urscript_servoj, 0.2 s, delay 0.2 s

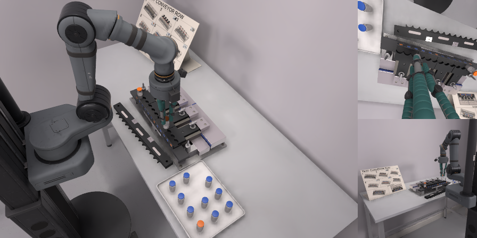R joints -13 29 -3 124 -19 68 78, 443 -31 986, 0 -1 -100, -93 38 0, 21. Torso joints 709. Base. Camera 209 -660 1746, 27 60 -75, 92 -40 1
servoj([-0.2324, 0.5117, -0.0450, 2.1714, -0.3318, 1.1883, 1.3533])
rq_move(214)
set_torso([0.709])
set_base([0.000, 0.000, 0.0000])

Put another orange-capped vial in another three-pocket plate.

servoj([-0.4116, 0.4992, -0.0252, 2.2468, -0.2878, 1.0764, 1.5757])
rq_move(221)
